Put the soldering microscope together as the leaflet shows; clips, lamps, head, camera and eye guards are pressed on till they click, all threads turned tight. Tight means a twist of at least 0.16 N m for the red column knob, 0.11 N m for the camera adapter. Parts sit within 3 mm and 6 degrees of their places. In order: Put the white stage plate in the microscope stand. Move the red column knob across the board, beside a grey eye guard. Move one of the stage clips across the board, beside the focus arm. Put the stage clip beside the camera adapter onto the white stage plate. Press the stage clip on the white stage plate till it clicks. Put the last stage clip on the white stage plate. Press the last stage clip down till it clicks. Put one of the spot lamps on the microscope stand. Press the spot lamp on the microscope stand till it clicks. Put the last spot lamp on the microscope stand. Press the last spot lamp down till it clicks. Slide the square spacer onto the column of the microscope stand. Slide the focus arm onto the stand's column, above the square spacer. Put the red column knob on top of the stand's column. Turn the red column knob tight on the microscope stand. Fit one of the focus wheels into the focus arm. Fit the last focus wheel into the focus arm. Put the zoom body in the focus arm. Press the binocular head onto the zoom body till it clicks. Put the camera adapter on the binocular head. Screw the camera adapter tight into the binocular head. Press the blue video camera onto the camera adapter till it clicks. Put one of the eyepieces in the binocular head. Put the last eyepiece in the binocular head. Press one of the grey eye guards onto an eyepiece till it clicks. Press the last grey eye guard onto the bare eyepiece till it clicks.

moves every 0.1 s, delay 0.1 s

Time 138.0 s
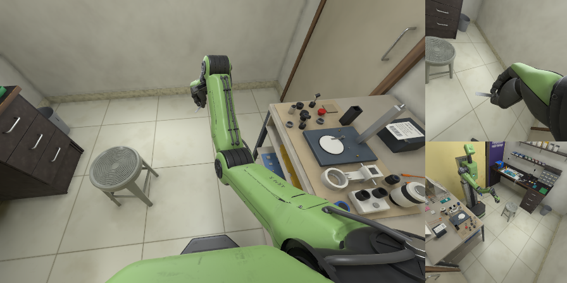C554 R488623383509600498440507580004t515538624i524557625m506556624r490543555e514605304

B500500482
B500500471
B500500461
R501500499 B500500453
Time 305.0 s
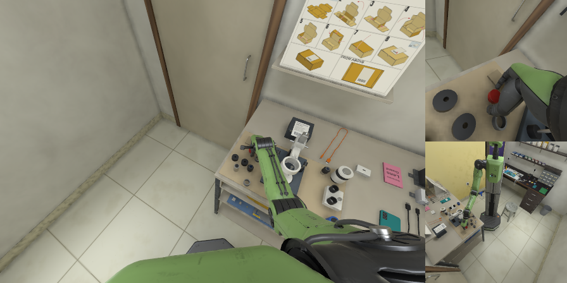C555 R551694372500600499517501599028t515517624i515577625m506543574r490540566e552629277

Ri500496500
Rt500504500i500496500
Rt500504500i500496500
Ri500496500
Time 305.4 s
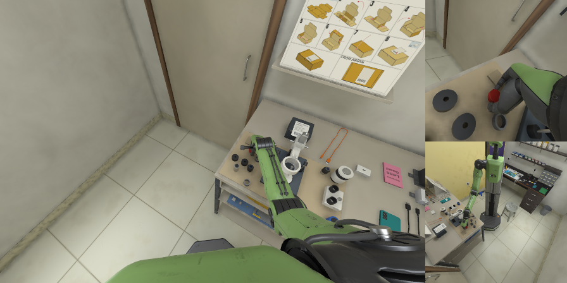C555 R552694372500600499517501599021t515522624i515572625m506543574r490540566e552629277

Rt500504500i500496500
Rt500504500i500496500
Rt500502500i500498500
Rt500506499i500494499m500500498r500500499
Rt501510497i501490497m500500497r500500497
Rt500511497m500500497
Rt501512497i502488497m500500497r500500497
R500500500m500500497r500500497
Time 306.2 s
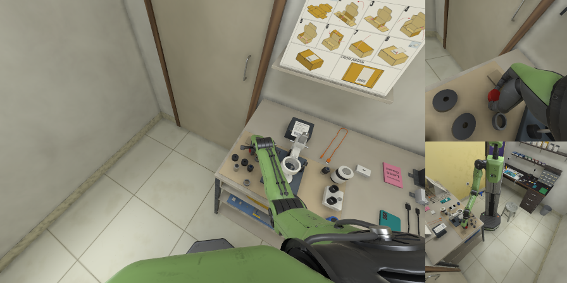C555 R552694372500600499517501599016t515525624i515569625m507543572r490540563e552629277

Rm500500497
Rm500500497r500500497
hold
R501497500m500500497r500501497
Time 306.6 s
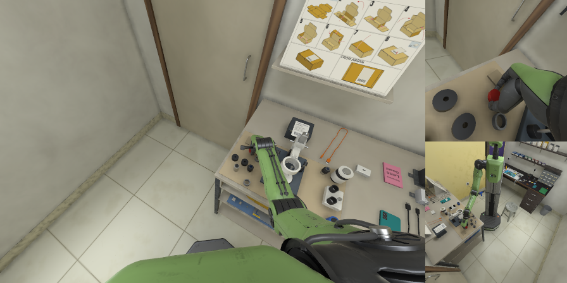C555 R552694372500600499517501599016t515525624i516569625m507544568r490540560e552629277

R502492501500501500500
R505484501500502500500m500500497r500501498
R508478501500504500500
R513472501499506500500i501489498m500501498r500501499
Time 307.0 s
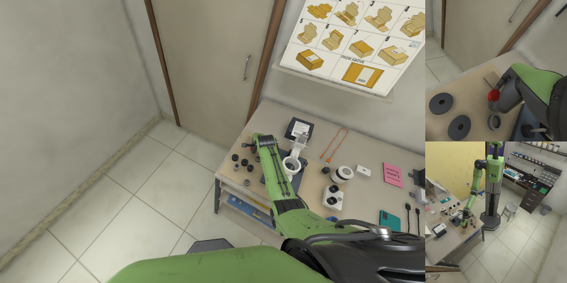C555 R554688373500600499520501598016t515525624i516569625m507544564r490542557e554629276

R518466502498508500500
R524461501498510500500
R526459499498512500500
R527457497498513499500
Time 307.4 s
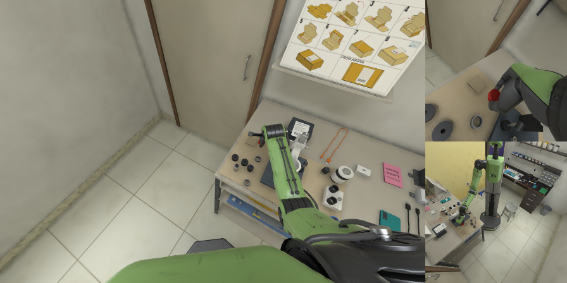C555 R563672373500600497534503594016t515525624i515569625m507545563r490542556e561627277

R526455495498513499500
R525456492498514499500
R525456490499515499500
R527460489500516499500
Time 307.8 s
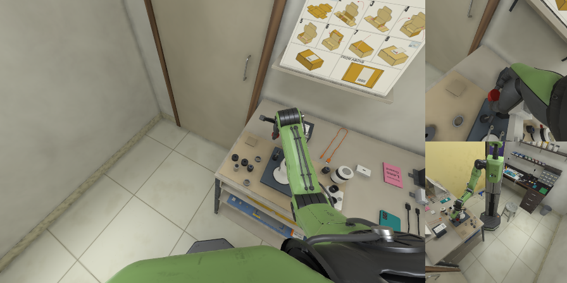C555 R574653369500600495553504585016t515525624i515569625m507545563r490542556e569623280

R529466490500517500500
R529473492500518500500
R530477494500518500500
R529480494501517500500
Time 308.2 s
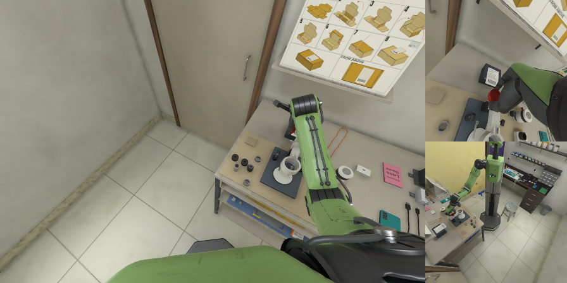C555 R585641366499600496571503570016t515525624i515569625m507545563r490542556e576620282

R527481493501516499500
R523486493501513499500
R520491494501511499500
R515499495501508499500
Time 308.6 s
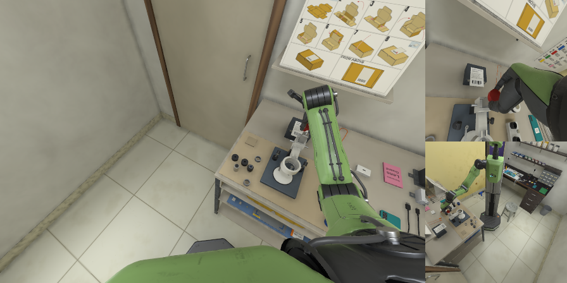C555 R597634364499600499586502551016t515525624i515569625m507545563r490542556e583614283

R510506496501505499500
R506507497
R502503499500501500500
hold
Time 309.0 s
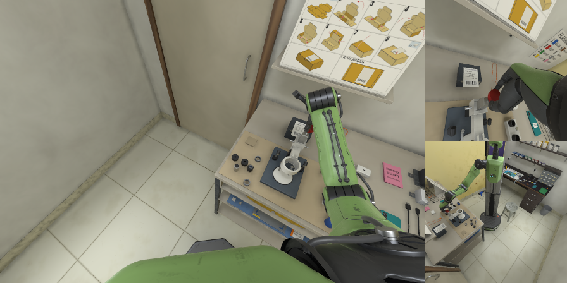C555 R600636363499600499588501547016t515525624i515569625m507545563r490542556e585614282

hold
hold
R499500500500498499500
R498501499499495498500
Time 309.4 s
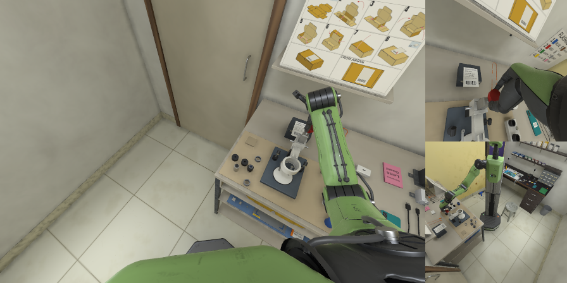C555 R600636363500600499588500548016t515525624i515569625m507545563r490542556e585614282

R497501499499495498500
R498500500
R499501501500499500500
R500502501
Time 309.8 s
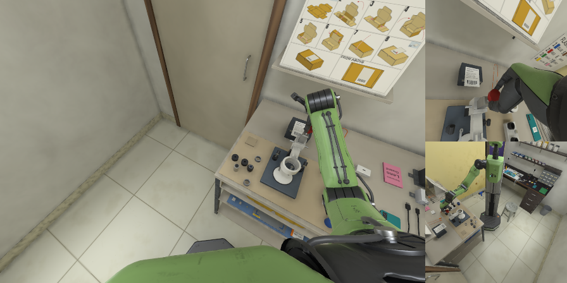C555 R599637363501600499586500552016t515525624i515569625m507545563r490542556e585614281

R500504500500499500500
R500505500
R499505500500499500500
R499505499
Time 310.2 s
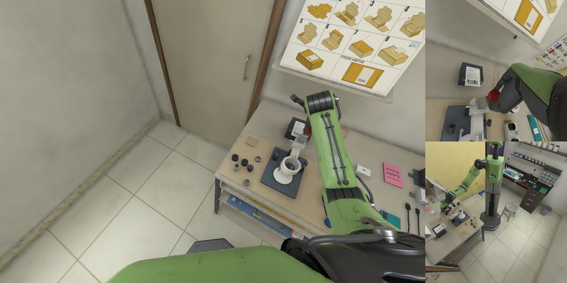C555 R599638363501600499585500553016t515525624i515569625m507545563r490542556e585615280

R500504499
R500502500
hold
hold
R500501500
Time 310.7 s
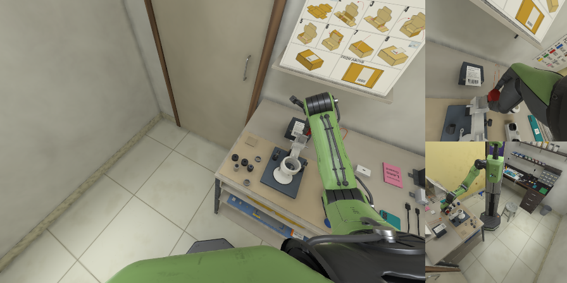C555 R599639363501600499585499553016t515525624i515569625m507545563r490542556e585615280

R500500500
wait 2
Rt501505499i501495499m500500501r500500501
Rt500496500i500504500m500500502r500499502
Rt498495500i502505500m500500503r500499503
Rt492497500i508503500m500500503
Rt485503500i514497500m500500503r500500502
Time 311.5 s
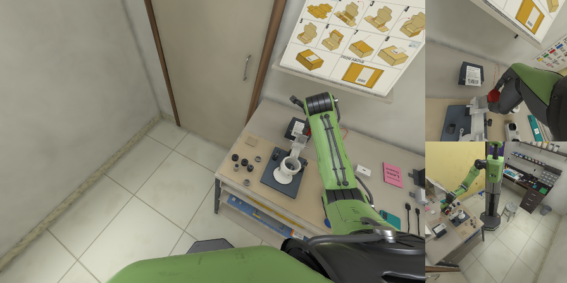C555 R599639363501600499585500553022t513521624i518573625m507544566r490541559e585615280

Rt482508500i516492500r500500502
Rt488510500i511491500
Rt497510500i503491499m500500501
Rt507512499i496489498r500500501
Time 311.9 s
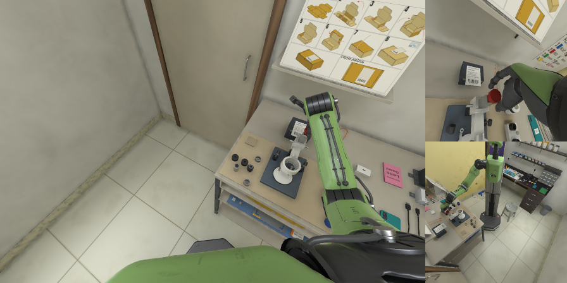C555 R599639363501600499585500553011t496529624i534565626m507544568r490541561e585615280

Rt510512499i493488497m500500501
Rt511507500i494492498m500500501
Ri494493498r500500501
Rt512506499i493493497
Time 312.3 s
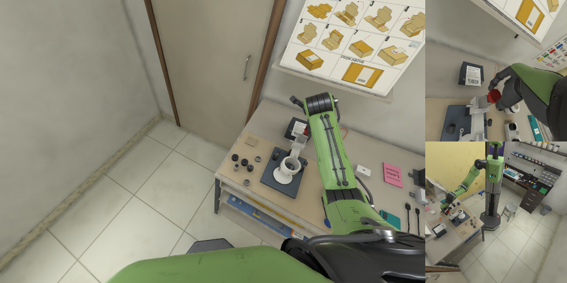C555 R599639363501600499585499553006t499532625i531561625m507544569r490541562e585615280

Rt512507498i492493497m500500501
Rt514507498i492493497
Rt514509497i491492497
Rt514510497i492491497
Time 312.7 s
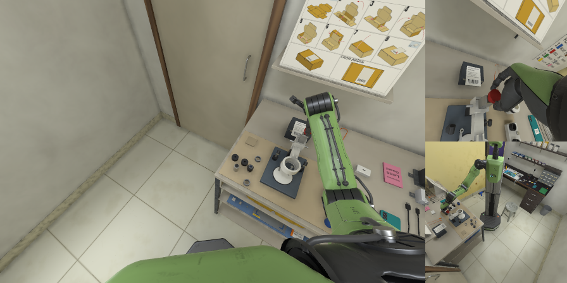C555 R599639363501600499585499553013t504528624i525566626m506544570r490541562e585615280

Rt513512497i493490497
hold
Rt505500500i497502500
Rt503497499i498504500
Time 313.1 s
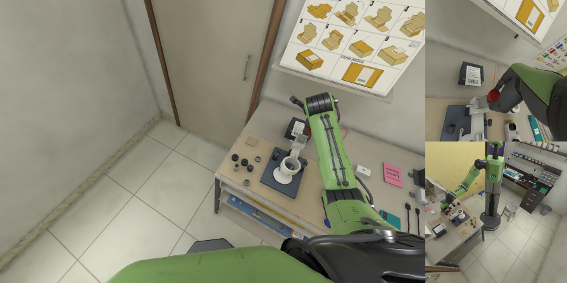C555 R599639363501600499585499553016t514525625i515568626m507544570r490541562e585615280

Rt502496500i499505500
Rt496497500i505503500
Rt487501500i512499500
Rt481506500i517494500
